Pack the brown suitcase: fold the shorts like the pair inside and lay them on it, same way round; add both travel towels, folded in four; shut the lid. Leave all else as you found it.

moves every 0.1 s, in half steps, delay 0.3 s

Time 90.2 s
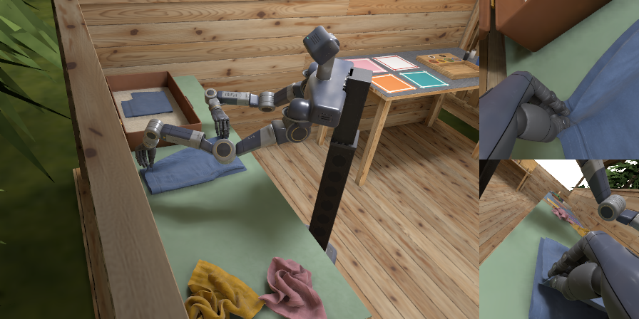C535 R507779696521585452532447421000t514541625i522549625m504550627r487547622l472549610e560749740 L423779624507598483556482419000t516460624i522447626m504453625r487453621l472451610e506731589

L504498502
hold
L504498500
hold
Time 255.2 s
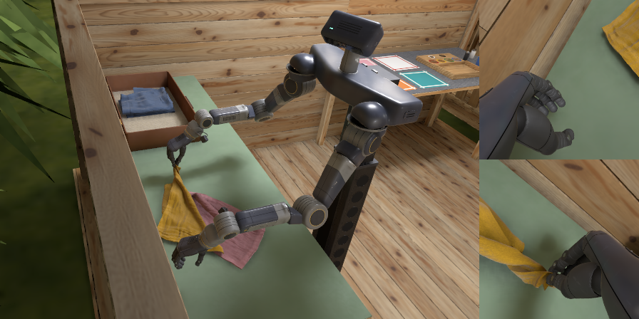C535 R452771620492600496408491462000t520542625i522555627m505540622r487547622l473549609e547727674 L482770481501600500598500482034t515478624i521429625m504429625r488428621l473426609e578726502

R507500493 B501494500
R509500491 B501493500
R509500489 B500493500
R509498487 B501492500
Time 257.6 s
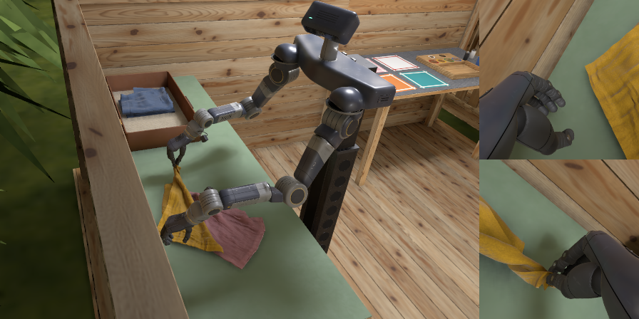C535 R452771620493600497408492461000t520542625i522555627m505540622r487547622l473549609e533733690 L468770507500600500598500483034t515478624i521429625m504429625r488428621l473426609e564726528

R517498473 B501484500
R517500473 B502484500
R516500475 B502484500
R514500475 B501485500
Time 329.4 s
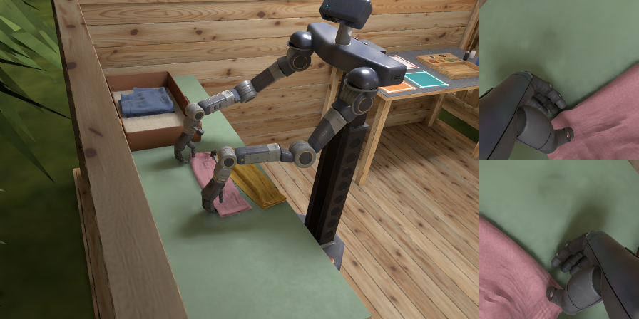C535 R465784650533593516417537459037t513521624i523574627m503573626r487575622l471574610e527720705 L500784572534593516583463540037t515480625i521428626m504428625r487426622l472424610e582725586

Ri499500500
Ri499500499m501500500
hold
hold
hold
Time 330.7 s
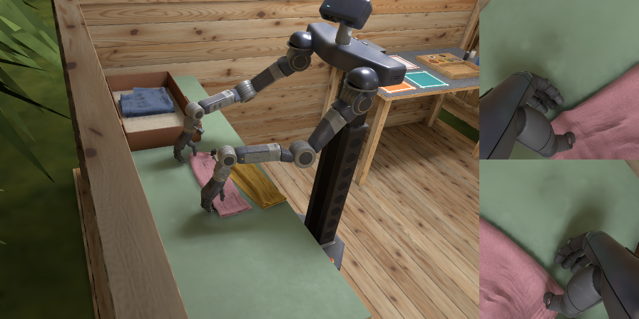C535 R464782650533593516416536459045t514517624i521577625m504577625r487577622l473579609e527720706 L499782572533593516584464541044t515483624i521423625m504423625r487423622l473421609e582725586

R512486503493494509500 L509486507495500510500
R518492506495494508500 L517494510495500508500e526518499
R523494508495494508500 L525494512495500510500
R529494511495494510500 L532494517497500510500
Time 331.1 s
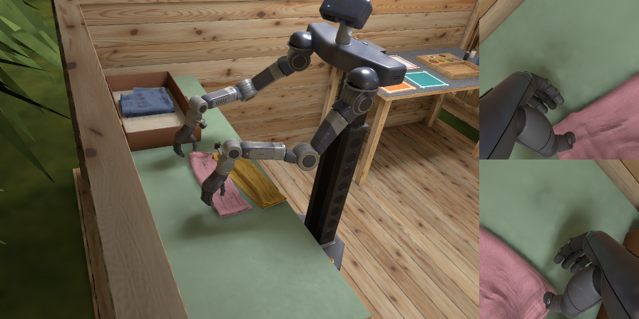C535 R464775650524596512414527456045t514517624i521577625m504577625r487577622l473579609e529722712 L499775572524596512587473542044t515483624i521423625m504423625r487423622l473421609e587729587

R537494514495494510500 L538494522497500510500
R543496516493494509500 L544494524495500510500
R548496519493494509500 L551496529495500510500
R554496521495494510500e558530526 L557498532495500510500
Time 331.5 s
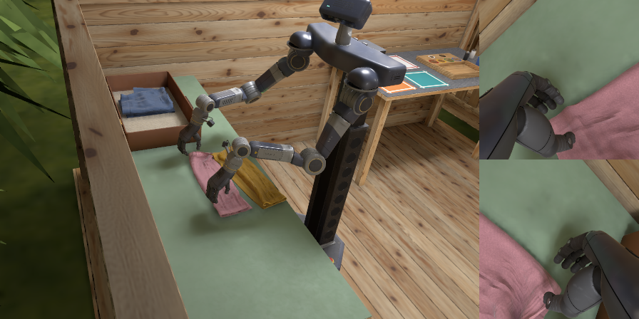C535 R470774652517598509415519452045t514517624i521577625m504577625r487577622l473579609e537727718 L505774576517598508588481543044t515483624i521423625m504423625r487423622l473421609e597736588

R560498522495494508500 L563498534495500508500
R566498525495494508500 L571498539495500508500
R572498527495494508500 L576498542497500510500
R568498525497496508500 L571498537497500508500
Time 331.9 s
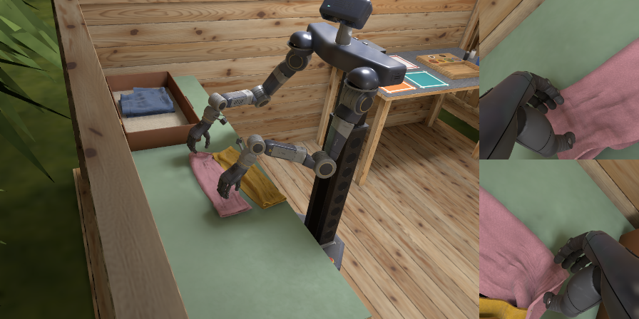C535 R479774656510599506416511447045t514517624i521577625m504577625r487577622l473579609e547733722 L515774581510599505589489544044t515483624i521423625m504423625r487423622l473421609e607741593

R560500522497496506500e595528471 L561500532497500506500
R554502519498496504500e602524442 L555500530497502506500
R545500516498496504500e607520388 L548500527498500504500
R533496511498498504500e591504354 L538500520498500502500
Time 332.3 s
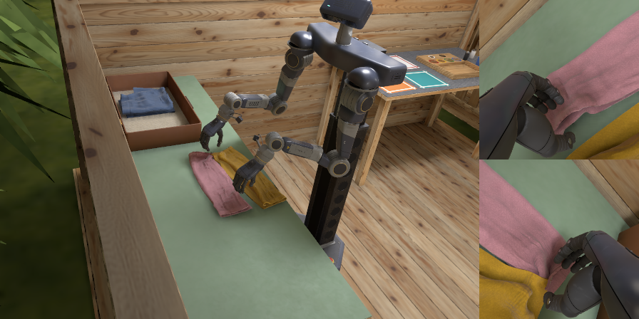C535 R495773662503600502417504444045t514517624i521577625m504577625r487577622l473579609e575743720 L532773591503600502590497544044t515483624i521423625m504423625r487423622l473421609e628746605

R529498509e567488368 L531500515498500502500
R523502506502498500500e538486423 L519500510500500502500
R512502505
L502500502
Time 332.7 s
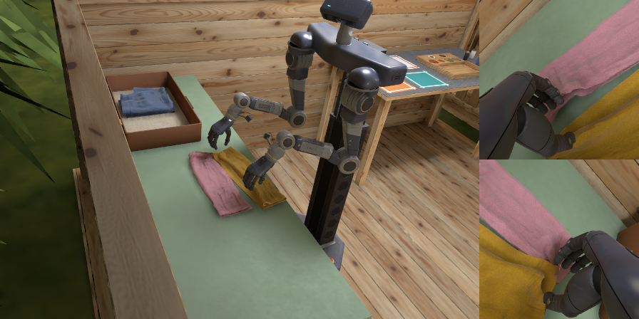C535 R503773664500600500418500443045t514517624i521577625m504577625r487577622l473579609e595745692 L541773595500600500590500544044t515483624i521423625m504423625r487423622l473421609e639745611

hold
hold
hold
hold
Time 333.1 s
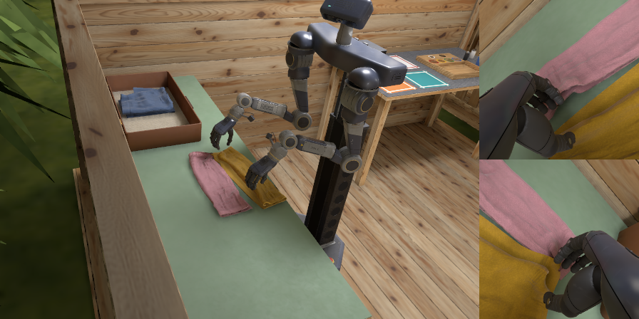C535 R504773665500600501419500442045t514517624i521577625m504577625r487577622l473579609e597744689 L541773596500600500590500544044t515483624i521423625m504423625r487423622l473421609e640745612

L504500502
hold
L502500500
hold
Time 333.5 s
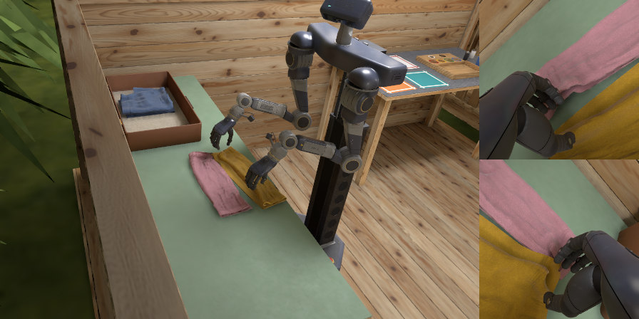C535 R504773665500600501419501442045t514517624i521577625m504577625r487577622l473579609e597744689 L542773596500600500590500544044t515483624i521423625m504423625r487423622l473421609e640745612

hold
B497500501
B486499506
B471499513
B462498517
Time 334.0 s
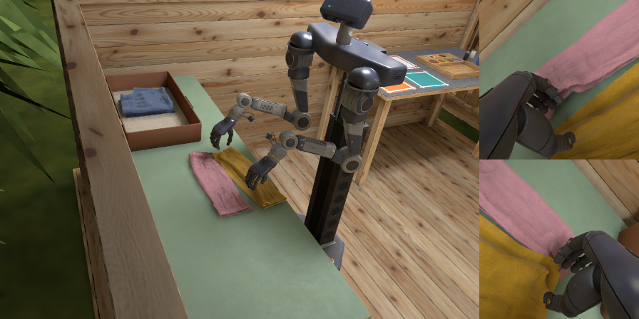C535 R504773665500600501419501442045t514517624i521577625m504577625r487577622l473579609e597744689 L542774596500600500590500544044t515483624i521423625m504423625r487423622l473421609e640745612

B462498516
B473499512
hold
hold
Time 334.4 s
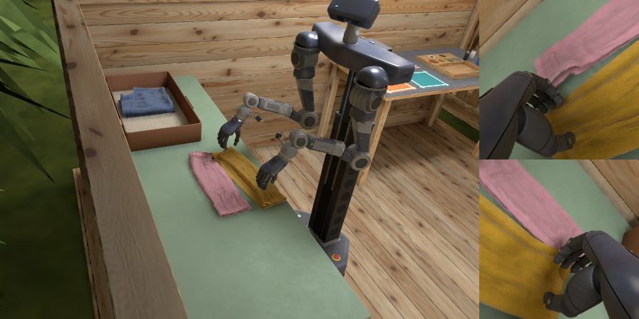C535 R518772667500600500421500438045t514517624i521577625m504577625r487577622l473579609e609744694 L559773600499600500588500548044t515483624i521423625m504423625r487423622l473421609e656745620

L485508492
hold
hold
hold
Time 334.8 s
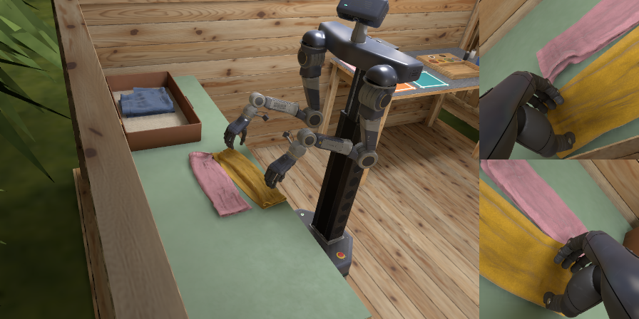C535 R519773667500600501422501438045t514517624i521577625m504577625r487577622l473579609e610744696 L561774600500600500587500548044t515483624i521423625m504423625r487423622l473421609e658745621

hold
hold
hold
hold
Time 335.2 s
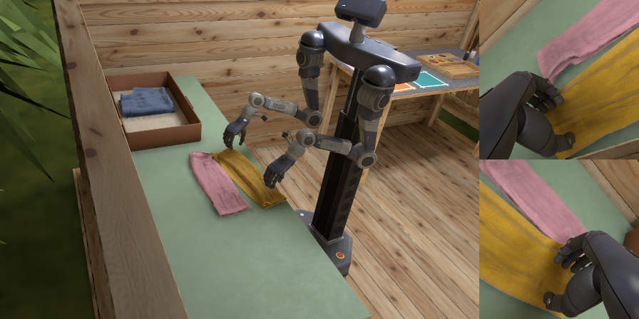C535 R520773667500600500422500438045t514517624i521577625m504577625r487577622l473579609e611744695 L561773600500600500588500548044t515483624i521423625m504423625r487423622l473421609e658745621

R506504505t501505500i500496500m500495500r500494500l500495500 L506504503t500495500i500504500m500505500r500505500l500505500
R511510507 L514510505
R513518509i500496500m500495500l500495500 L518518506i500504500m500505500r500505500l500505500
R515526512t500499500i499500500m499500500l500498500 L516524504t500499500i500499500m500499500l500502500
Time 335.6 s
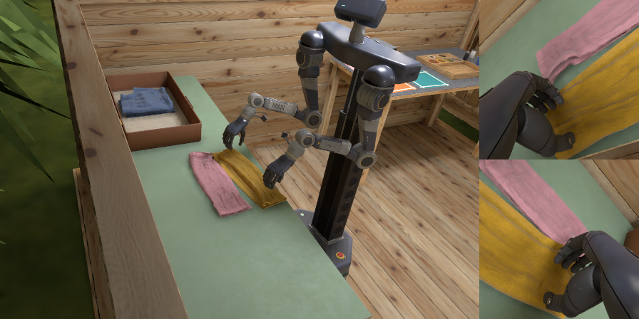C535 R519774667500600501422501438044t514517624i521577625m504577625r487577622l473578609e610744696 L560774600500600500588500548044t515482624i521424625m504423625r487423622l473422609e658745621

R513530509t501508499i499496500m500498500 L514528505t500492499i500503500m500502500
R510532505t500501500i500498500m500499500 L512530505t500499500i500502500m500501500
R506532505t500507499i500496499m500497499 L508532503t500494499i500503500m500503500
R504530504t501516496i500491498m500494498 L506530503t500503500m500501500
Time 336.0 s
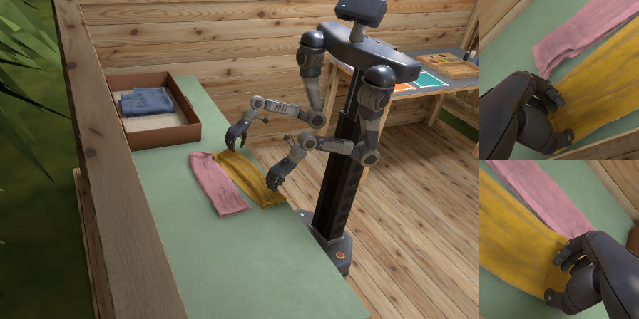C535 R522778669500600500422500438036t515521624i521573625m504572625r487571622l473573609e615742691 L564778601500600500588500548035t515478624i521427625m504428625r488429622l473427609e662744624

R504524500t500502500i500499500m500499500 L504524502
R504516500t499493502i500503501m500502501e503496490 L504516500t500503501
R502508502 L502508500
Rt500494501
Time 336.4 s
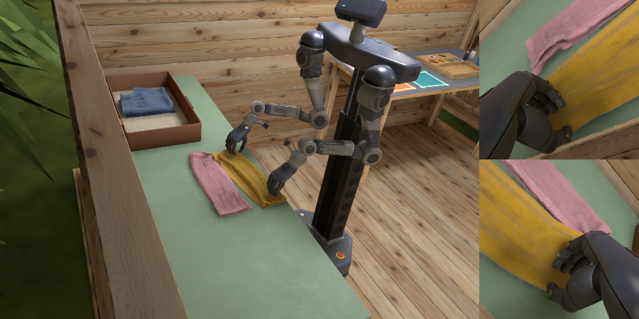C535 R522785669500600501422500438017t516534622i521565624m504567624r487571622l473573609e617741689 L565785602500600500588500548029t515474624i521430625m504430625r488429622l473427609e665744626

Ri500502501 Lm500499500
Li500499501
Ri500502501m500501501
R502500500
R502502500m500501501 Li501500500
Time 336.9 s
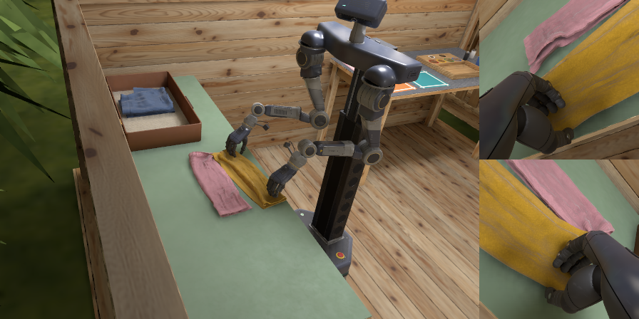C535 R523787669500600501422500438031t515523624i521569625m504570625r487571622l473573609e618740688 L565787601500600500587500548031t515476625i521430625m504430625r488429622l473427609e665743626

R502504500498500500500i501502500 L502502500
R502506500
R502506500m500502500 L502504502i500499500m500499501
R502506500
Ri500502500
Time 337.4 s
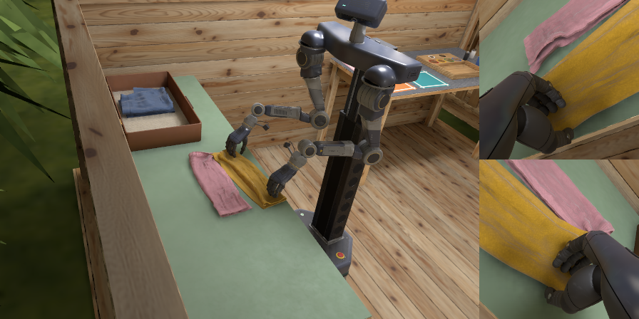C535 R523787669500600500422500438031t515523624i521570626m504570626r487571622l473573609e618740688 L565787601500600500588500548031t515476625i521430626m504430625r488429622l473427609e665743626

R502506500
R502508498i500502500 L500504500
hold
hold
Rt500504500i500499501m500498501r500495500l500496500 Lt500495500i500504500m500504500r500504500l500504500
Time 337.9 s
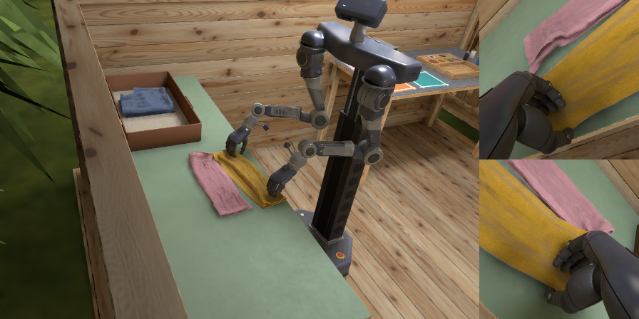C535 R523787670499600499422499438032t515523624i521570625m504570625r487571622l473573609e618740688 L565787601499600500587501548032t515476625i521430626m504430625r488429622l473427609e666743626

Rt500505500i500497500m500496500r500494500l500495500 Li500505500m500505500r500505500l500505500
Ri500496500r500494500l500495500 L502504502t500495500i500505500m500505500r500505500l500505500
Rt500504500i500495500m500496500r500494500l500495500 Lt500495500i500506500m500505500r500505500l500505500
Rt500504500m500496500r500494500l500495500 L504506502t500495500i500506500m500505500r500505500l500505500
R504508502t500504500i500496500m500496501r500494500l500495500 Lt500495500i500506500m500505500r500505500l500505500
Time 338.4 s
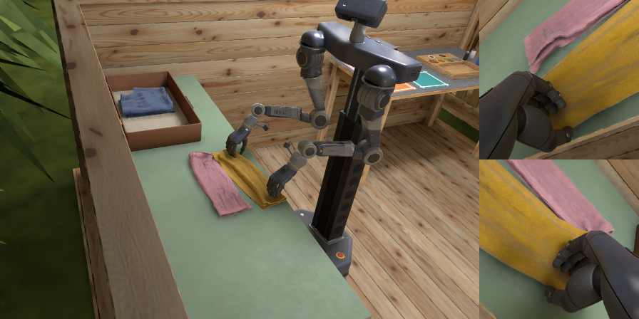C535 R523787669499600499422499438027t515526624i521569625m504569625r487567622l473570609e618740688 L565787601499600500587501548025t515473625i521432626m504433625r488432622l472430609e665743626

Rt500504500i500495500m500496501r500494500l500495500 Lt500495500i500507500m500505500r500505500l500505500
Rt500504500i500495500m500496500r500494500l500495500 Lt500495500i500507500m500505500r500505500l500505500
Rt500505500i500495500m500495500r500494499l500495500 Lt500494500i500508500m500505500r500505500l500505500
Rt500506500i500494500m500495500r500493499l500495500 Lt500494499i500508499m500505500r500506500l500505500
